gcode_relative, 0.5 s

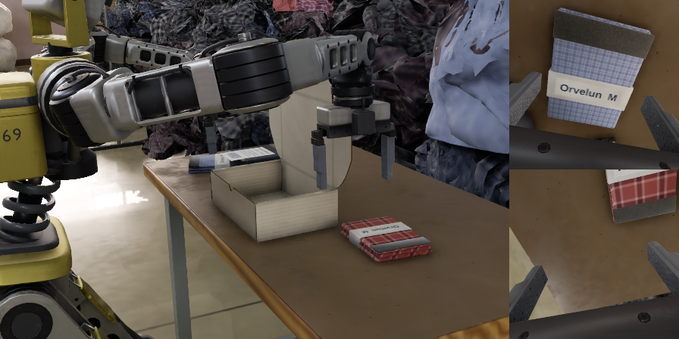R 456 -306 161, -1 -7 -100, 100 -5 0, 110. L 437 394 66, 7 -2 -100, 33 94 0, 110. Base. Camera -71 -1190 483, 35 89 -29, 93 -38 -4

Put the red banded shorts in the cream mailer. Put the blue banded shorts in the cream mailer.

T1 G91 G1 X88.4 Y50.7 Z-41.1 A0.1 B0.3 C-0.6 S110.0
T2 G91 G1 X0.2 Y-0.5 Z-9.1
